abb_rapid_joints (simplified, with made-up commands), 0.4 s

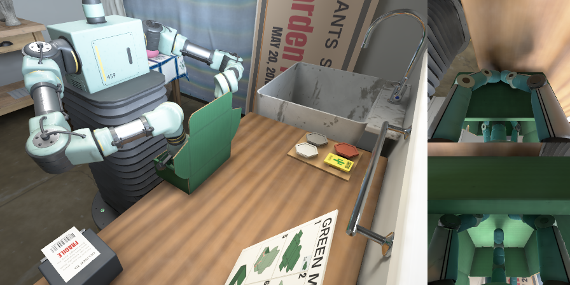R joints 71 29 -79 101 -130 96 70, 483 -54 791, 0 27 -96, -87 47 13, 35, tips 0 -25 147, 22 13 146, -22 13 147. L joints 66 36 -72 106 -132 99 66, 474 99 792, 1 -29 -96, 86 49 -14, 7, tips 0 11 145, 7 0 143, -15 -9 144. Torso joints 283. Base. Camera 931 -494 1362, -49 63 -60, 79 61 0
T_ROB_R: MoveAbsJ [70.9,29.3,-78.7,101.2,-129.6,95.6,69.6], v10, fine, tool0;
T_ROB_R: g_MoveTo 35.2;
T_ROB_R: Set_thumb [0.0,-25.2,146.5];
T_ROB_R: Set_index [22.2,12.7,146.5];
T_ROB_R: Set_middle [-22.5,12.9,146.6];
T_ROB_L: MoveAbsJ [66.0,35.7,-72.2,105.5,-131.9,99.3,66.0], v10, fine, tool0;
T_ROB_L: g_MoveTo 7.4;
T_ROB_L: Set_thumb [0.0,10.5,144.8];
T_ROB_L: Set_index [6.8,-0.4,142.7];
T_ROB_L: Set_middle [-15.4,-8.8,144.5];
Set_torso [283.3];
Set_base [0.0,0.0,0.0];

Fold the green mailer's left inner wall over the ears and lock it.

T_ROB_R: MoveAbsJ [75.3,29.9,-77.2,103.6,-126.8,99.5,69.9], v50, fine, tool0;
T_ROB_R: g_MoveTo 50.6;
T_ROB_R: Set_thumb [0.0,-29.7,148.4];
T_ROB_R: Set_index [41.1,15.3,150.6];
T_ROB_R: Set_middle [-22.6,12.9,146.6];
T_ROB_L: MoveAbsJ [68.0,34.8,-73.7,105.5,-132.7,101.5,66.6], v20, fine, tool0;
T_ROB_L: g_MoveTo 22.4;
T_ROB_L: Set_thumb [0.0,-14.3,127.2];
T_ROB_L: Set_index [-22.5,12.8,116.5];
T_ROB_L: Set_middle [17.2,9.6,118.3];
Set_base [0.0,0.1,0.0];
